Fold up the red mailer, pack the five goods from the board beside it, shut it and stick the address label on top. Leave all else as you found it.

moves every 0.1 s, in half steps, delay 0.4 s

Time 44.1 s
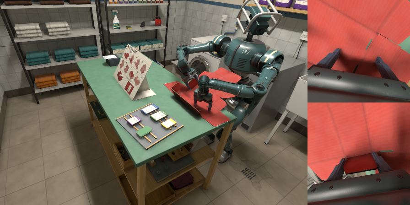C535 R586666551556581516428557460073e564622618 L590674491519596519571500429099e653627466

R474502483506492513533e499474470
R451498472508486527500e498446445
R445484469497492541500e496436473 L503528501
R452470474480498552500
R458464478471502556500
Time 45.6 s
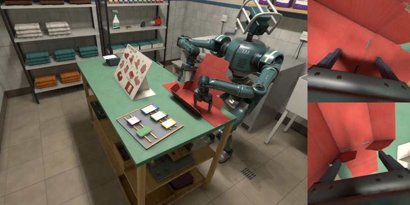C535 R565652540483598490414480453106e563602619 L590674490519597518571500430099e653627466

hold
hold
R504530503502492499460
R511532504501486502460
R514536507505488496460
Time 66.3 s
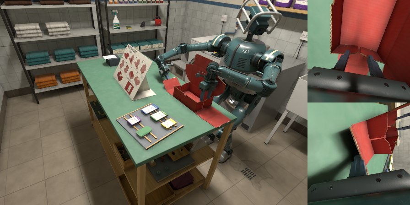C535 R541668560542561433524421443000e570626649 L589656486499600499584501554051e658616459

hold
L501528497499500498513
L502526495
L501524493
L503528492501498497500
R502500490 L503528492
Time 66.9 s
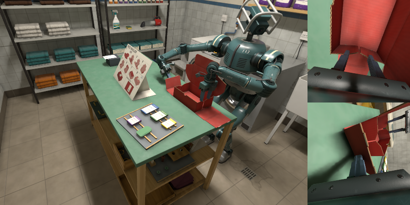C535 R543664555545554429520417449000e570626649 L589656486499600500584501554052e658616459

R504500485500498500500 L503528492
R504502480
R502502481502498499500
R500502487503498501500
hold
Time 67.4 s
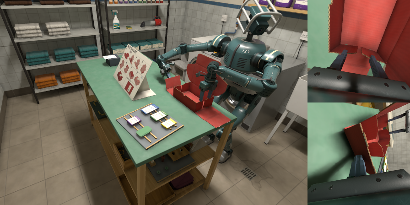C535 R543664555545554429520416449000e570626649 L589655486499600500584501555063e658615459

hold
R501496484494498496540e501516488
R504490471489496490540e500524476 L504528494
R512488465491496491540e497518475
R516486464496496495540e497510479
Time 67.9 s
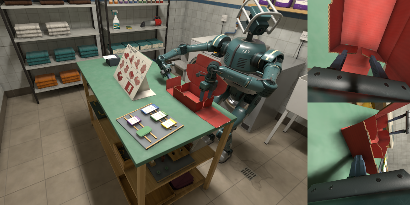C535 R544663553546554430521417449000e569627646 L589655485498600500584501555063e659615459

R520484459498496496540
R522484454501496497540
R525484450502496499533
R531490445504496500500
R536496445506496499500
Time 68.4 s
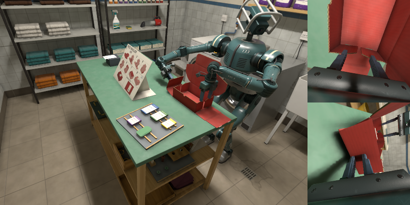C535 R546661547551547428518412455025e569631642 L590655485498600500583501555063e659615459

R534500451505496502500
R528508462503496501500
hold
hold
hold
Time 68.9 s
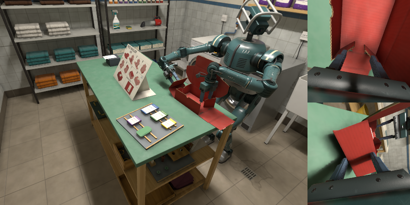C535 R551656537553549431518413453066e567630635 L590656484500600499583501555066e659616459

hold
R499502498
L497520504
L501520497
L506522490
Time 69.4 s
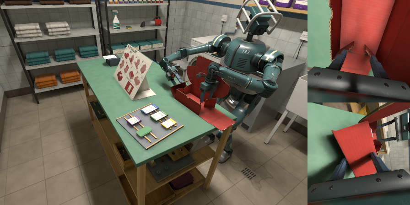C535 R555657532554550432519414453066e567631632 L590656484500600499583501555066e659616459

L512522483
R500502496 L514522478
R503498488502498499500e495488489 L513522481
R504496476502496499500e493488477
R504496471500494500500e495494471
R507498472e496498473
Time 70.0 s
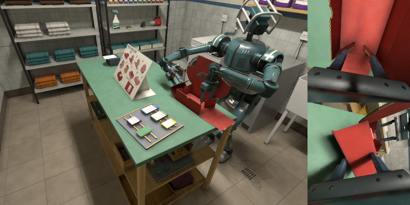C535 R555657532554549432519414453066e567631633 L591656483499600500584501555063e660616458

R509502473e499502479
R511506477e499504485
R509508482e500506491
hold
R500504496
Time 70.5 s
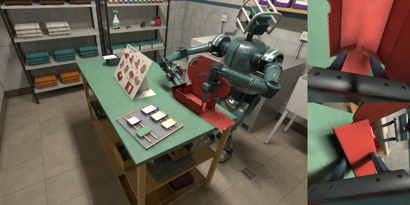C535 R556655528556549434520414453067e566629628 L592656481498600500584501555063e662616457

hold
R500502496505498502481
R507500486520492510500 L508526489
R515496475537486518500 L511528486
R521498479549480523500
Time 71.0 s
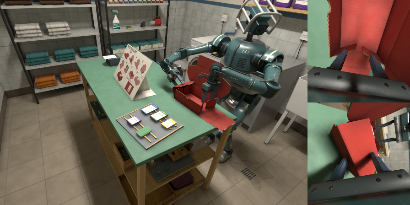C535 R558656525556549434521414453067e566630626 L592656481498600500584501555063e662616457

R522506490557476526500
R522514500559476527500e507440408
R522520505561480526500e516446408
R521530508560484529500e523458414 L506528493
R519540507557490531500e528472420
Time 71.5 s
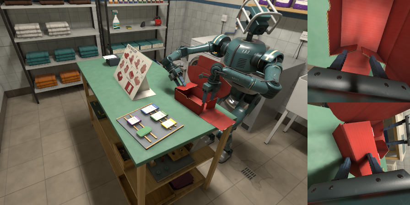C535 R560655522556565449532426441048e564621615 L593655480498600500584502555063e663616456

R513548505546494527500
R505552502532498520500
R501552502517500512500
R500544500507500506500
R499526498
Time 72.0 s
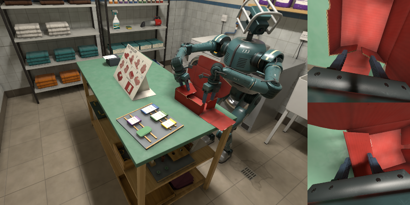C535 R567661523538593506558481421048e568609592 L593655480498600500584501555063e663615456

hold
hold
R494508505502500499460
R489508510501500497460
R487508515501500497460
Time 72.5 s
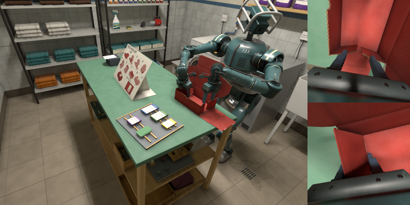C535 R568671524528594520560500420048e572612585 L593655480498600500584501555063e663615456

R484506518501500497460
R487506515
R493506508
R496506502501502497500
hold
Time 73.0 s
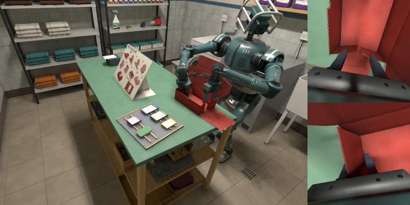C535 R567671525526594520560500420033e571612586 L593655480498600500584501555063e663615456

hold
hold
R499512498501500497508
R499520498
R499526498
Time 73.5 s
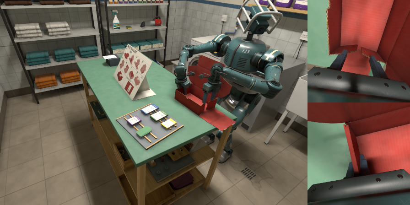C535 R565671527527594521560501420009e570612588 L593655480498600500584501555063e663615456

R499530498501500497508
R499530498
R502528499
hold
R503526501
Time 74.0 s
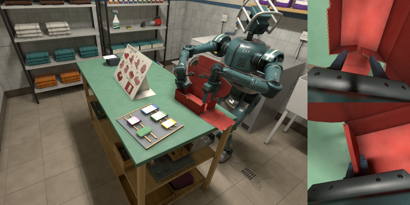C535 R565672527526594520560501420009e570612587 L593655480498600500584502555063e663615456

hold
hold
hold
R503516501504502494490 L501510493501494497460
R503510501 L501492488501494497460
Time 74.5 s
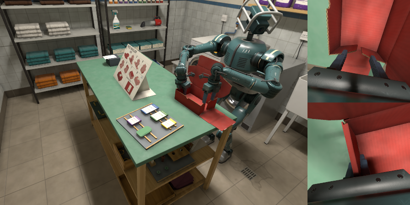C535 R565673527525595519560501420010e570613588 L593655480498600500584501555063e663615456

R503506512 L506474471499506498460
R502504523504502494500e492496520 L515464457499526498460
R502504537504506494500e485494529 L522474449500544500460
R500504542 L528488451500556500467
R499504545504506494500 L529500458500564500500
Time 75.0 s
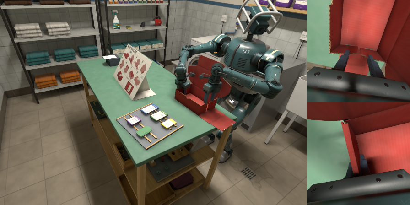C535 R565673527525595519560500420009e570613589 L594654478500600500583500556046e664615456

R501504544502506495500 L528510465500568500500
R501504544503506496500 L526516470500570500500
R500506542503506496500 L526518472500570500500
R500506538503506496500 L526524472500570500500e537502489
R500508533503506496500 L528530471500568500500e541502489
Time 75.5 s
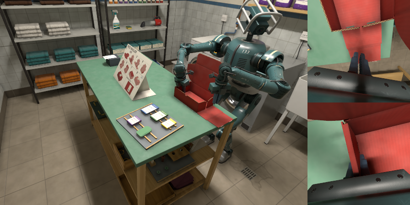C535 R565672535527594519557500418009e566611598 L600650467500600500598500519006e671612452

R501510521 L530542470500568500500
R502514513 L535556470500570500500
R502518508504502494500 L536566469500570500500
R502522508 L534562473499564503500
L519540484501540502500
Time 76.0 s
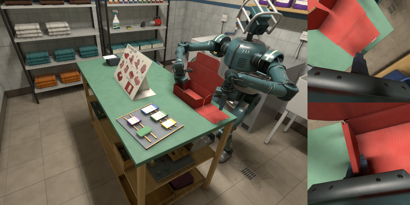C535 R564673545527595517553500415009e564611608 L608656458500600500587500451000e680613449

R503524507 L506516493500516500500
L497502499
hold
hold
hold
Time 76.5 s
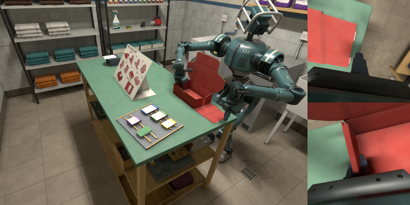C535 R564673545527595516553500415009e563611610 L616669452500600500553501415000e690618448

L496502500
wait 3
L496516500
L494528501
L496536500
L496532500501498497500
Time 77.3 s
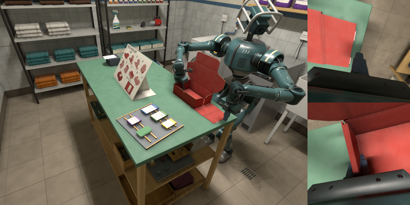C535 R564673545527595517553500415009e563611609 L615669452500600500552500415000e690618448

L492522506
L486510513500500500500
L483510519
L485508520
L490500516
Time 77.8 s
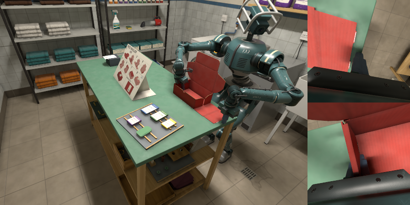C535 R564673545527595517553500415009e563611609 L615675452501600500553500415000e689621448

L493492512
L492480511506500504500
L491470513512500507500
R503524505 L485466516519502513500
L483466519528502518500
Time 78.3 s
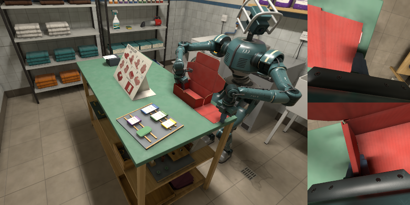C535 R564673545527595517553500415009e563611609 L613675455501600499553499415000e687621449

L479468526537498522500e527496496
L475472532543496526500
L471478536547496529500
L470490539548494526500
L476512529550492525500
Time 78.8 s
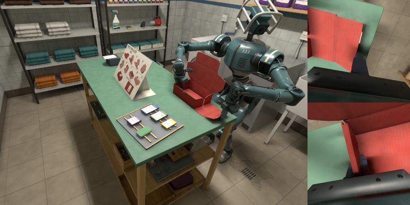C535 R564673545527595517553500415009e563611609 L612668456493599512553514416000e690620448

L481532520550492525500
L484544512541494520500
L485540514532494516500
L482520522523498511500
L481498529517500507500
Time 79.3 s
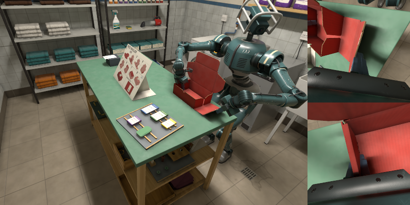C535 R564673545527595517553500415009e563611610 L606665465468579552547561437000e696624448

L477478535516502506500
L477472535516502506500e491500500
L484478517509500505500
L494490505504500503500
L495500503
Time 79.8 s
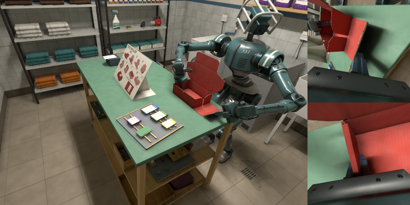C535 R564673546526595517552501415009e563611610 L604667466457560567540580455000e699631450

hold
L495502503500500500540
L486500509505502502540
L478496515512504506540
L473492522512504506540
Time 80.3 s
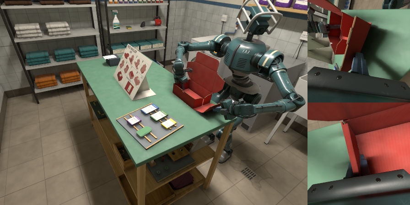C535 R564673546526595517552501415009e563611610 L602663470456554571538583460000e698631450

L472490529508504503540
L468486535504504500538
L466486541501504497500
L463486544498504496500
L462488547
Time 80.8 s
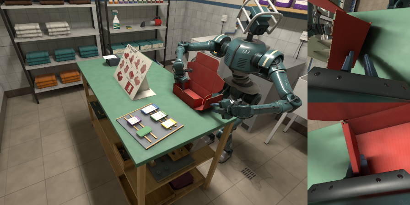C535 R564673545527595517551501414009e563611610 L598661473456548576534587465033e695633451

L464492546497502495500e466492503
L470498543495504494500
L479502526
L491506509498500496500
L497504499
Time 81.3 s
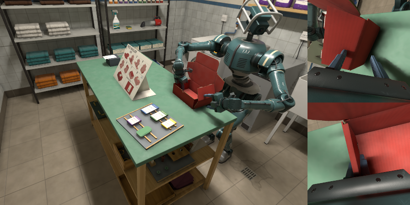C535 R564673545527595516551500414009e563612610 L590657485459547578533588465066e687635452

hold
L496502502496502497482
L490498511485508487500
L483494521472514474500
L488500526460520463500
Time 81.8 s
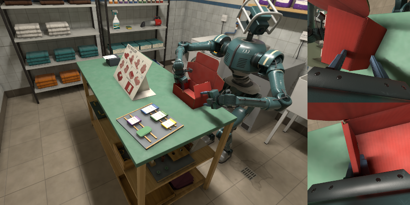C535 R564673545527595516551500414009e563611610 L587657489461550578535586463066e683633453

L498508528456522459500
L506516526452524454500e415440527
L511522523451522453500
L514532520448518452500
L517542516447512454500
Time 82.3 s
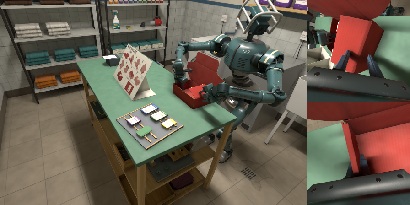C535 R564673545527595517551501414009e563611610 L586655493480571567545568441048e673626454

L511548510457506465500
L505554502467502478500
L501552497481502487500
L500546500
L499528498
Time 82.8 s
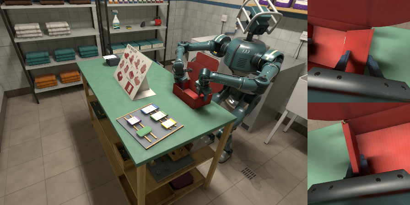C535 R564673545527595517552500414009e563611610 L589662498522593529551514415048e651614464

L499512498
hold
hold
hold
hold
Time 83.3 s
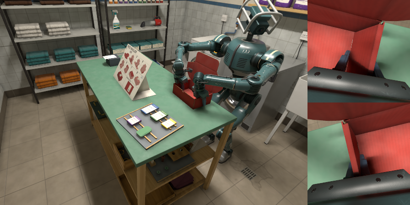C535 R564673545527595517552500414009e563611610 L590672498530594518551500414048e646617470

L498504496
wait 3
L501502493499498498460e503492496
L504502489499498498460
L504502485500500500460
L506502484500500500464
L507502486
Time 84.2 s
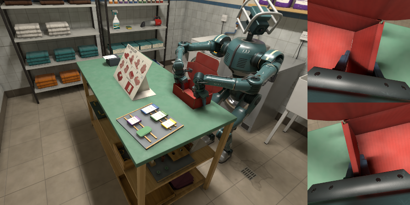C535 R564673545527595517552500414009e563611610 L590672498529594518551500414048e646617469

L503504492
hold
hold
L496514502500500500497
L496520502
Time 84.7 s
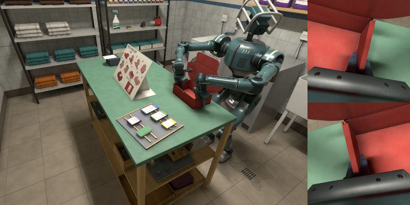C535 R564673545527595517552500414009e563612610 L592671495529594518551500414013e648616467

L496526502
L496532502503500501508
L496534502
L497530504503500496508
hold
hold
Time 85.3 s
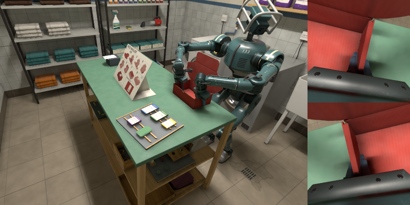C535 R564673545527595516552500414009e563612609 L592672495530594517551499414009e648616468

hold
hold
R504516505504498494531 L500526504506500495490
R504504505
R504466505
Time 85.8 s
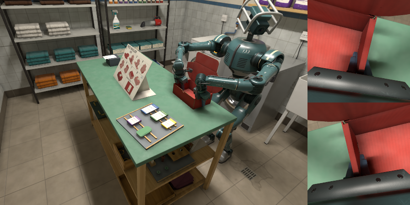C535 R564673545527595516552500414009e563612609 L591673495527595515551499414010e648616467

R503426501e497464504
R499398498e500446504
R498396505501502497500e501448511
R491414537501510497500e497460541
R482436575502520499500e496472580
